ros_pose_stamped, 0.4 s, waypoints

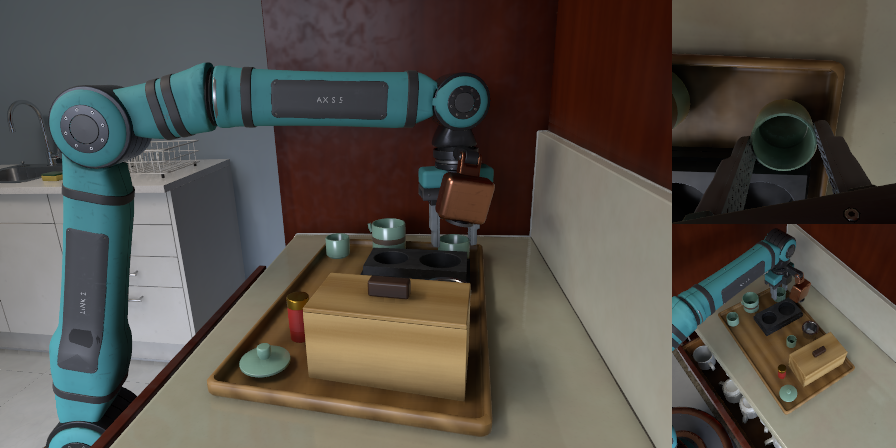R 722 186 48, 0 -1 -100, 97 26 0, 51. Camera 736 -555 311, -27 91 -30, 96 27 -6
pose: {position: {x: 0.7221, y: 0.1864, z: 0.0485}, orientation: {x: 0.610, y: 0.792, z: -0.002, w: 0.003}}
gripper: {position: 0.0506}

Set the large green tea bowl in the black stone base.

pose: {position: {x: 0.6958, y: 0.1688, z: 0.0985}, orientation: {x: 0.517, y: 0.856, z: -0.002, w: 0.003}}
gripper: {position: 0.0457}
